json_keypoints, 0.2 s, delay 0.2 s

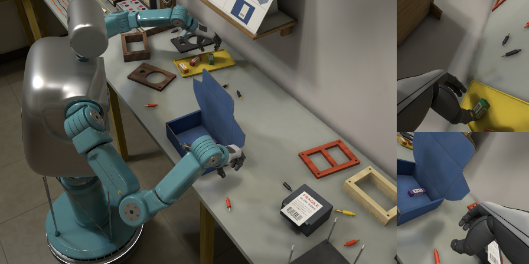R 533 -398 932, 5 3 -100, 86 50 6, 35, tips 16 22 124, 21 72 125, 4 71 125. L 653 365 871, 18 17 -97, -96 23 -13, 44, tips 15 -17 125, 21 -76 125, 4 -76 125. Base. Camera 260 -1211 1969, 15 69 -71, 98 -22 -1
{"right": {"points": [527.2, -401.6, 1051.4, 509.3, -411.6, 930.0, 556.5, -384.1, 933.1], "thumb": [15.6, 21.8, 124.0], "index": [20.8, 71.6, 125.0], "middle": [4.3, 71.4, 125.1]}, "left": {"points": [631.4, 344.3, 987.2, 621.5, 372.1, 866.5, 683.6, 357.1, 875.2], "thumb": [14.7, -16.9, 124.7], "index": [21.2, -76.4, 125.2], "middle": [4.4, -76.4, 125.1]}, "base": [0.0, 0.0, 0.000]}

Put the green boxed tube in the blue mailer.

{"right": {"points": [527.0, -401.7, 1051.3, 509.2, -411.5, 929.9, 556.3, -384.1, 933.1], "thumb": [15.3, 21.2, 124.0], "index": [20.8, 71.5, 125.0], "middle": [4.4, 71.8, 125.2]}, "left": {"points": [644.6, 359.8, 953.0, 633.9, 387.1, 832.2, 696.6, 375.2, 841.2], "thumb": [14.8, -17.0, 124.7], "index": [21.1, -75.9, 125.0], "middle": [3.9, -75.9, 125.0]}, "base": [-0.1, -0.1, 0.000]}
